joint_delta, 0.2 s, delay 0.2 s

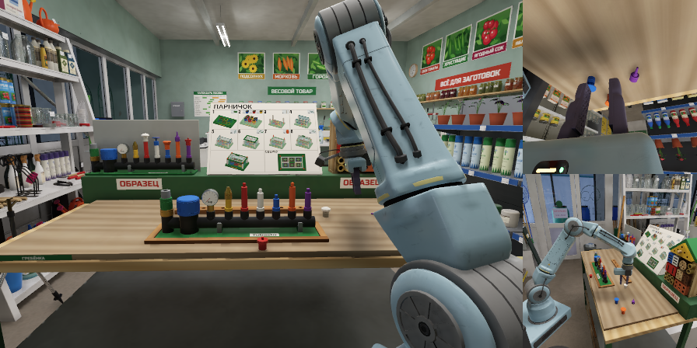R joints 25 32 -36 94 -10 74 64, 365 -405 110, -16 -4 -99, 53 -85 -5, 25. Torso joints 448. Base. Camera 42 324 288, 67 -72 -18, -73 -69 0

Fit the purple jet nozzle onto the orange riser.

R572594474433538484576500 B500500500
